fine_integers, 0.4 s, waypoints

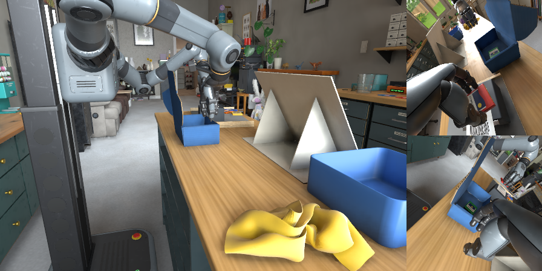R 421 -255 938, 1 1 -100, 4 100 1, 37, tips 16 20 124, 26 73 124, 6 73 124, -15 73 121. L 529 208 949, 0 0 -100, -11 99 0, 51, tips 17 -12 124, 27 -80 125, 6 -79 125, -13 -42 57. Base. Camera 194 -1040 1096, 25 93 -27, 97 -26 -1
42108,-25453,93824,587,31322,123,3679,1649,2010,12364,2596,7348,12421,560,7329,12434,-1494,7321,12057,52938,20758,94873,1766,-31341,68,5066,1685,-1228,12364,2653,-7959,12471,560,-7929,12457,-1346,-4199,5719,0,0,0

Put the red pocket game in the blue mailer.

42104,-25464,93821,590,31318,130,3702,1717,2014,12275,2601,7366,12420,560,7335,12430,-1499,7268,12053,47593,7162,93646,-510,-31374,54,3602,1799,-2923,12162,2559,-7135,12395,560,-6994,12278,-1325,-4125,5785,-7,0,0
